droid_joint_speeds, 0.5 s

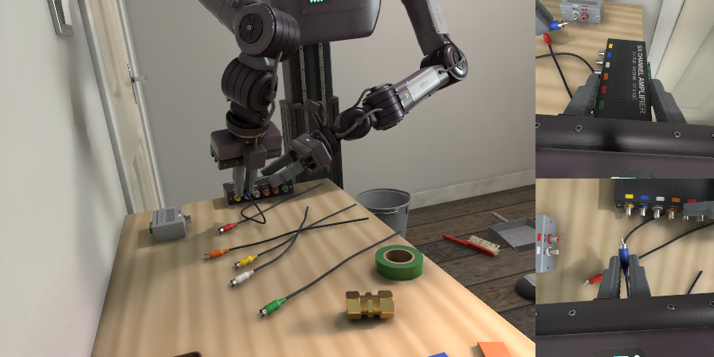R joints 94 33 -130 72 -79 25 113, 446 -312 65, -42 -9 -91, -19 98 0, 10. L joints 21 12 -66 85 -31 -6 -162, 331 -237 37, 2 -92 -40, -100 -2 0, 59. Torso joints 768. Camera 1155 -406 317, -93 18 -32, 23 97 -11

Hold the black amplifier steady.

[-0.13, 0.14, 0.08, 0.17, 0.16, -0.08, 0.41, 1.00, 0.00, 0.00, 0.00, 0.00, 0.00, 0.00, 0.00, 0.55, 0.001]
